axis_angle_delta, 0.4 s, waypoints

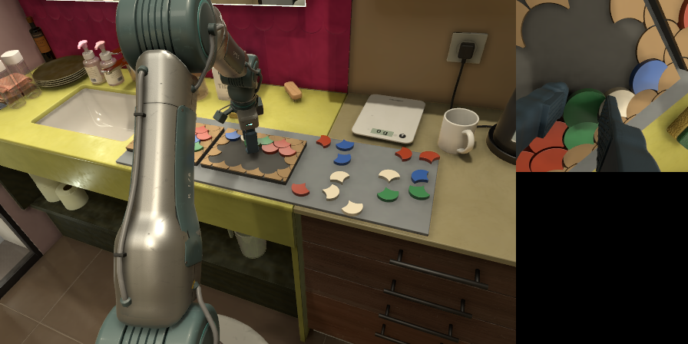R 665 193 871, 22 15 -96, 79 55 27, 37. Base. Camera -76 -242 1500, 65 37 -67, 40 -91 -12

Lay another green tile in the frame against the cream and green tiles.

position: 0.4 0.1 -0.7; rotation: -0.06 0.07 1.00 1.0; gripper: 3.1
base: 0.0 0.0 0.0
